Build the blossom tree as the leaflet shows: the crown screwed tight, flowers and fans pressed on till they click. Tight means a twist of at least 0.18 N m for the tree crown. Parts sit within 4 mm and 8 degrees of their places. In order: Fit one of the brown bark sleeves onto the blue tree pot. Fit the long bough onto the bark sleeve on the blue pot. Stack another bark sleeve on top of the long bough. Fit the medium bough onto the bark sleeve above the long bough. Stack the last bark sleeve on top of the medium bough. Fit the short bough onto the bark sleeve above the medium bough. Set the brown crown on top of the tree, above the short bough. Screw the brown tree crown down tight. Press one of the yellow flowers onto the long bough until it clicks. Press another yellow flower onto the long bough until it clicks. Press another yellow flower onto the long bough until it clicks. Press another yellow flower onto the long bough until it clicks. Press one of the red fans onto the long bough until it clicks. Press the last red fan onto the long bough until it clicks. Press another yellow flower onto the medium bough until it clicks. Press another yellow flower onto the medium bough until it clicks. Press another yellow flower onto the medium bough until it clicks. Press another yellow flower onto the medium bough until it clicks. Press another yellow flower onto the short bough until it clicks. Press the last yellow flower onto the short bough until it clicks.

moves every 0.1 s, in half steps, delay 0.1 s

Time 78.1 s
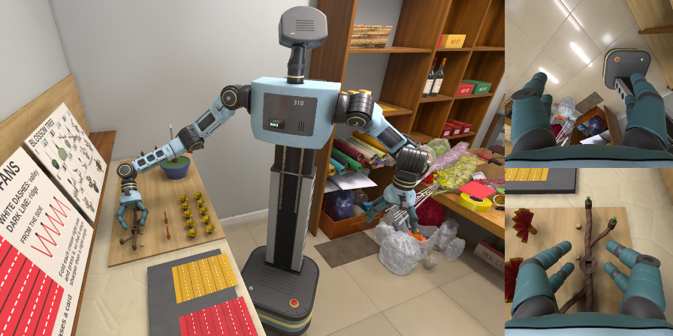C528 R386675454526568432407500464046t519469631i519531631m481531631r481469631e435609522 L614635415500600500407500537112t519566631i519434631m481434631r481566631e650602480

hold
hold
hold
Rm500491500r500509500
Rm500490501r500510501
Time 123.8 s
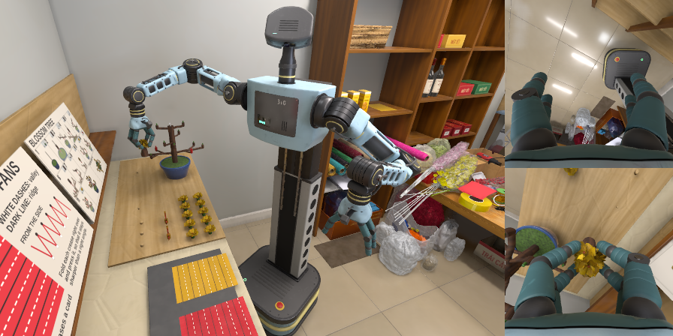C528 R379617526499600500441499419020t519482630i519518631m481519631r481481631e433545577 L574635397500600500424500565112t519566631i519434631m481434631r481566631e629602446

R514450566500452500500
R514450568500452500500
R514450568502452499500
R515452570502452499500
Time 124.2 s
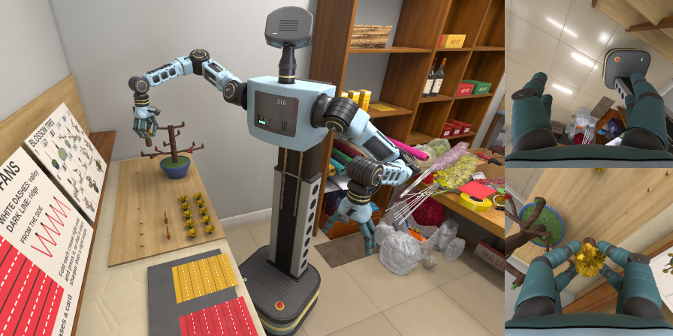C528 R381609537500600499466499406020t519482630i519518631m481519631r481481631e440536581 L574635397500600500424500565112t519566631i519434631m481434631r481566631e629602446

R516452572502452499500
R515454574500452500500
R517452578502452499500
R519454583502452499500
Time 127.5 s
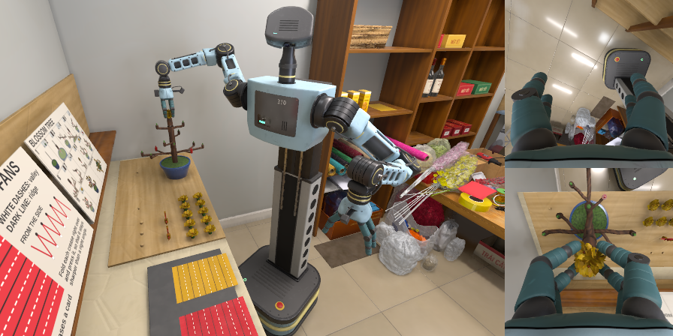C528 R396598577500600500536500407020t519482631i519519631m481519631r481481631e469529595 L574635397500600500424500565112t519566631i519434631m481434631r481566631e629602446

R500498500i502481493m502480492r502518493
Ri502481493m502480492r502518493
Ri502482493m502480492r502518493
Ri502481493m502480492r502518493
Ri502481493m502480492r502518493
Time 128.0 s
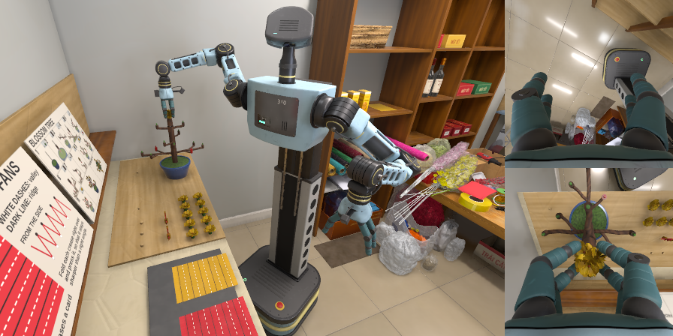C528 R396598577500600500536500407020t519482631i519519631m481519631r481481631e469529595 L574635397500600500424500565112t519566631i519434631m481434631r481566631e629602446

Ri502481493m502480492r502518493
R501500502500514500500i502481493m502480492r502518493
R501500502500552500500i502481493m502480492r502518493
R501500502500594500500i502481492m502480491r502518493
R499500503500622500500i502481492m502480491r502518493
R499500503500632500500i502481492m502480491r502518493e498484490
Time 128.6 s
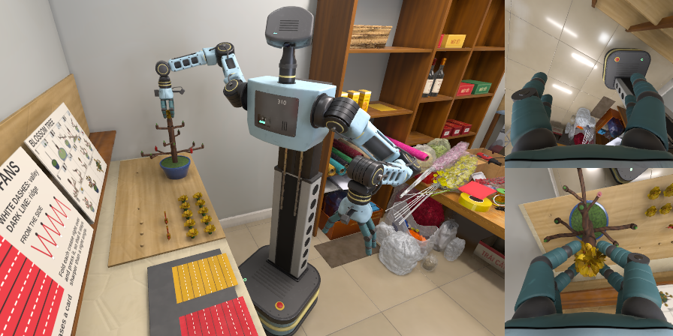C528 R396598577500600500514500401020t519482631i519519631m481519631r481481631e469528594 L574635397500600500424500565112t519566631i519434631m481434631r481566631e629602446

R499500503500636500500i502481493m502480492r502518493
R499500503500636500500i502481492m502480492r502518493e501496497
R499500503500638500500i502481492m502480492r502518493
R499500503500638500500i502481492m502480492r502518493e501502502
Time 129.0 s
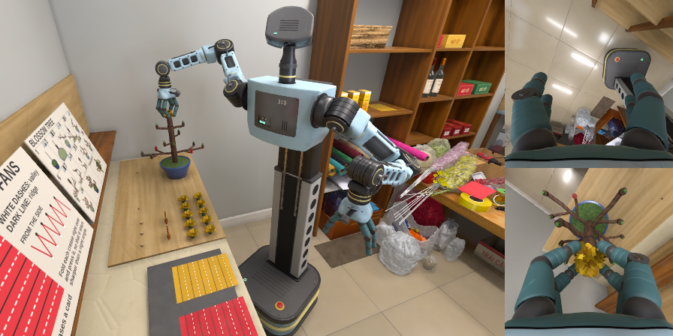C528 R396598577500600500441500419020t519482631i519518631m481519631r481481631e468525592 L574635397500600500424500565112t519566631i519434631m481434631r481566631e629602446

R499500503500638500500i502482493m502480492r502518493
R499500503500636500500i502482493m502480492r502518493e502504504
R501500502500636500500i502482493m502480492r502518493
R501500502500636500500i502482492m502480492r502518493e502506504
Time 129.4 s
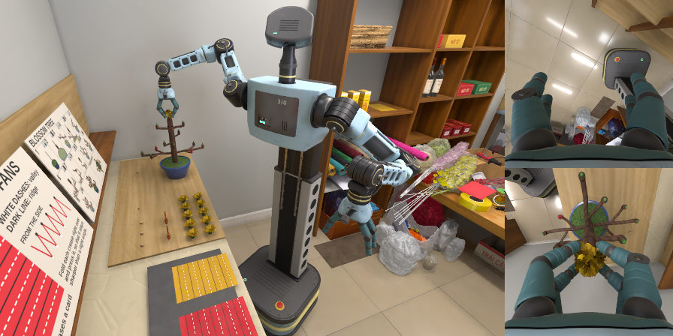C528 R396598577500600500401500484020t519482631i519518631m481519631r481481631e468524592 L574635397500600500424500565112t519566631i519434631m481434631r481566631e629602446

R501500502500636500500i502482492m502480492r502518493e503502501
R501500502500636500500i502482493m502480492r502518493e502508505
R501500502500636500500i502482493m502480492r502518493e500500500
R501500502500636500500i502482493m502480492r502518493e502502504
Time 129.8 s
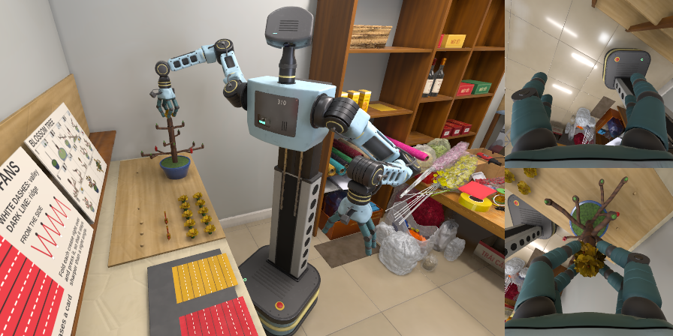C528 R396598577500600500419500559020t519482631i519518631m481519631r481481631e469525592 L574635397500600500424500565112t519566631i519434631m481434631r481566631e629602446

R501500502500636500500i502482493m502480492r502518493
R501500502500636500500i502482493m502480492r502518493e502498499
R501500502500636500500i502482493m502480492r502518493e501496497
R501500502502636499500i502482493m502480492r502518493e502506504
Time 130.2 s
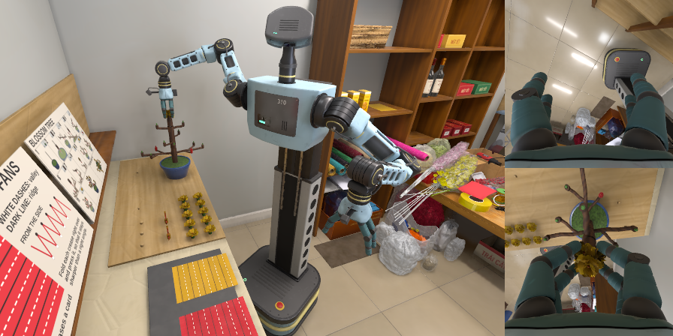C528 R396598577500600499484501599020t519482631i519518631m481519631r481481631e468524592 L574635397500600500424500565112t519566631i519434631m481434631r481566631e629602446

R501500502502636499500i502482493m502480492r502518493
R501500502502636499500i502482493m502480492r502518493
R501500502500636500500i502482493m502480492r502518493
R501500502500624500500i502482493m502480492r502518493
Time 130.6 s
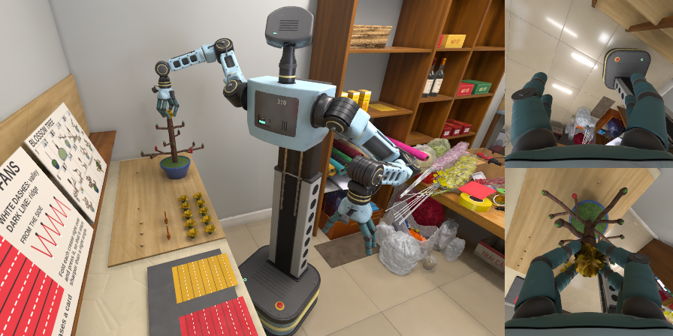C528 R396598577500600500558500581020t519482631i519518631m481519631r481481631e468524591 L574635397500600500424500565112t519566631i519434631m481434631r481566631e629602446

R501500502500584500500i502482493m502480492r502518493
Ri502482493m502480492r502518493
R501500502500514500500i502482493m502480492r502518493
Ri502482493m502480492r502518493
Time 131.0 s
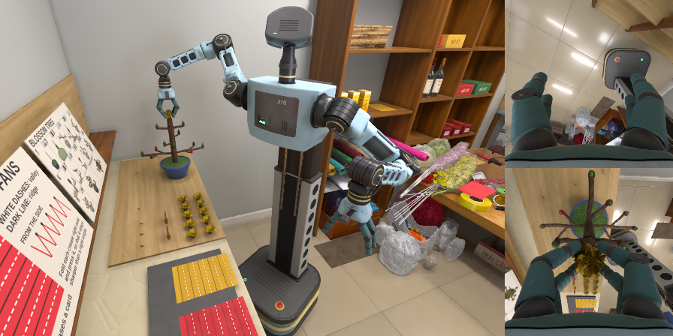C528 R396598577500600500592500538020t519482631i519518631m481519631r481481631e468520588 L574635397500600500424500565112t519566631i519434631m481434631r481566631e629602446

Ri502482493m502480492r502518493
Rt499510496i502484493m502482493r502517493
Rt499505499i501492498m501492498r501508498
R501500502500496500500t500499500i500501500m500501500r500499500
R501500502500466500500t500498500i500503500m500503500r500497500
R500500500500424500500t500496500i500504500m500504500r500496500
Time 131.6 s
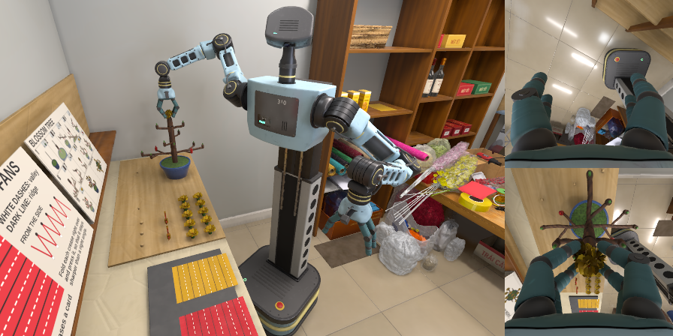C528 R396598577500600500593500537022t519481631i519519631m481520631r481480631e468519588 L574635397500600500424500565112t519566631i519434631m481434631r481566631e629602446

R500500500500386500500t500493500i500506500m500506500r500494500
R500500500500368500500t500492500i500506500m500507500r500494500
R501500502501362502500i500504500m500504500r500497500
R502500499501360502500t499499500m500501500
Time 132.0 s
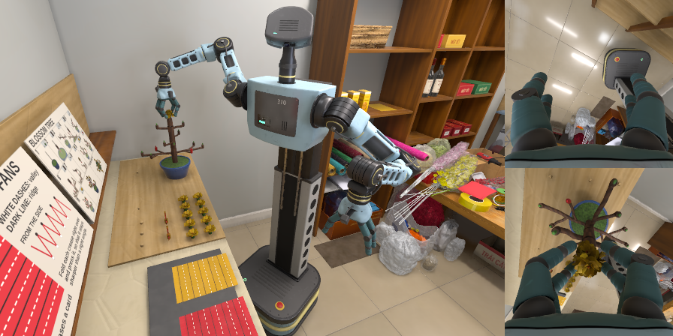C528 R396598577500600500561500579034t519474631i519525631m481526631r481474631e468524591 L574635397500600500424500565112t519566631i519434631m481434631r481566631e629602446

R502500499501358502500
R502500499500358500500
R500500500500358500500
R500498500500360500500
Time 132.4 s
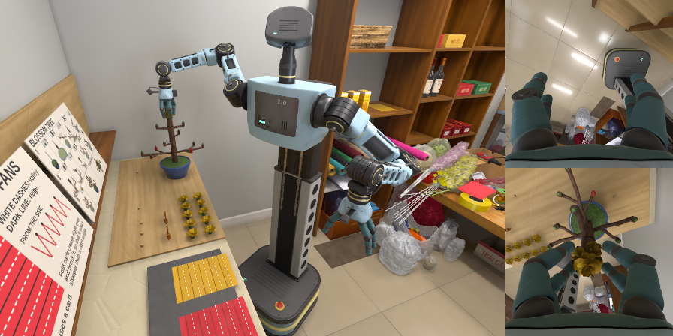C528 R396598577500600500485500599037t518473631i519527631m481527631r481473631e469530595 L574635397500600500424500565112t519566631i519434631m481434631r481566631e629602446

R500498500500360500500
R502498499500360500500
R502500499500358500500
R502500499500358500500
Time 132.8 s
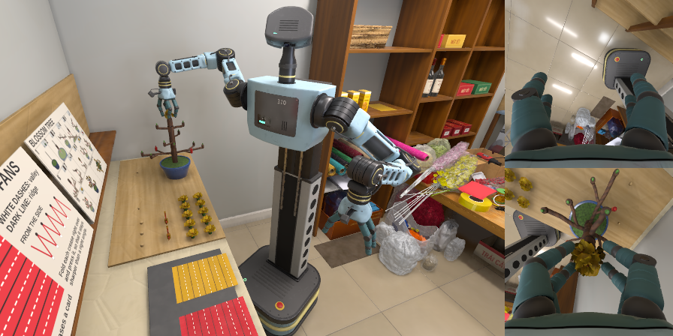C528 R396598577500600500418500557037t518473631i519527631m481527631r481473631e469535598 L574635397500600500424500565112t519566631i519434631m481434631r481566631e629602446

R500500500500358500500
R500500500500360500500
R500500500500360500500
R502500499500360500500
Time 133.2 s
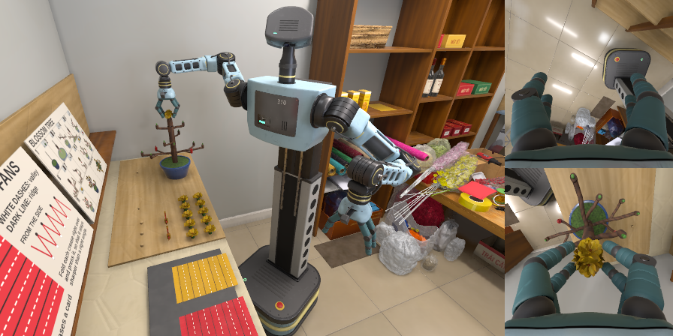C528 R396598577500600499402500479037t518473631i519527631m481527631r481473631e469539599 L574635397500600500424500565112t519566631i519434631m481434631r481566631e629602446

R502498499500360500500
R502498499501358502500
R500498500501358502500
R499500498501358502500
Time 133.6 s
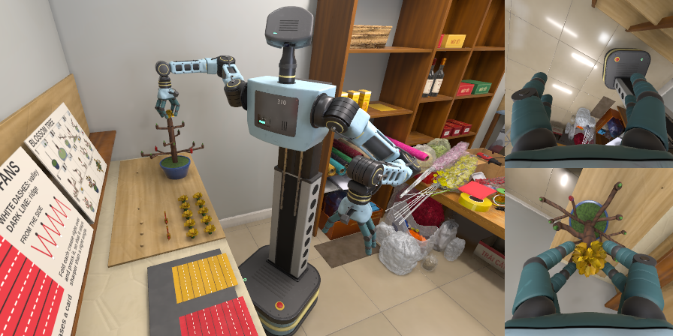C528 R396598577500600499448499415037t518473631i519527631m481527631r481473631e469543600 L574635397500600500424500565112t519566631i519434631m481434631r481566631e629602446

R500500500502360499500
R502500499502360499500
R502500499500360500500
R502500499500358500500
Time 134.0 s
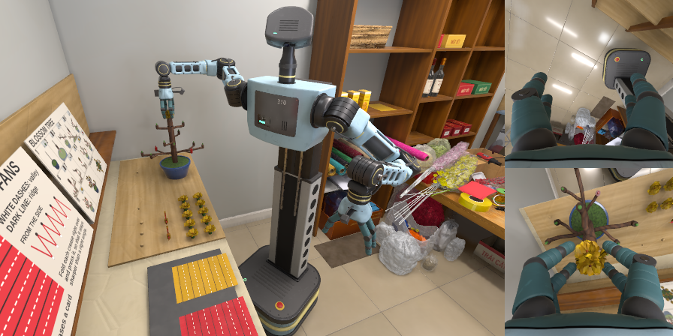C528 R396598577500600500526500403037t518473631i519527631m481527631r481473631e468546601 L574635397500600500424500565112t519566631i519434631m481434631r481566631e629602446

R502498499500358500500e497520503
R502498499501358502500
R500498500501360502500
R500500500501362502500
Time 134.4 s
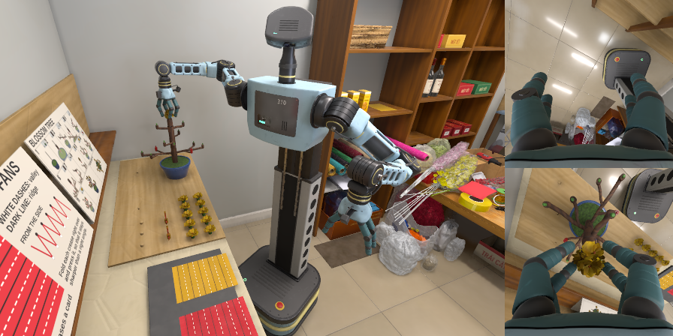C528 R396598577500600500588500453037t518473631i519527631m481527631r481473631e468549602 L574635397500600500424500565112t519566631i519434631m481434631r481566631e629602446

R502500499500392500500
R502500499500434500500
hold
hold
